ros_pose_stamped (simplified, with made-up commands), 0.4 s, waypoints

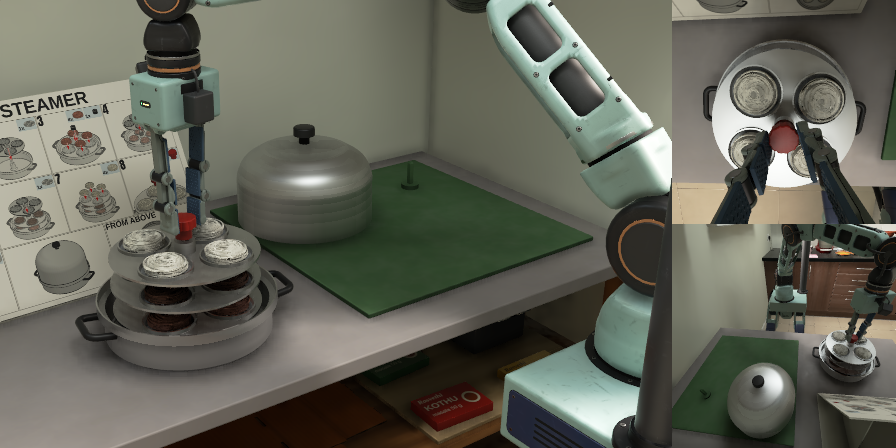R 514 332 172, 0 1 -100, 26 -97 -1, 32. Base. Camera -507 824 636, 75 -54 -40, -58 -81 0
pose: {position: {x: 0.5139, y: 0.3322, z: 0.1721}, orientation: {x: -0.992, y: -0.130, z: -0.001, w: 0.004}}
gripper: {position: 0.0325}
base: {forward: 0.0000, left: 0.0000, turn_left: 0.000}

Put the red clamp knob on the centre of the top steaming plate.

pose: {position: {x: 0.5139, y: 0.3322, z: 0.1721}, orientation: {x: -0.994, y: 0.105, z: 0.001, w: 0.004}}
gripper: {position: 0.0246}
base: {forward: -0.0002, left: 0.0000, turn_left: 0.000}
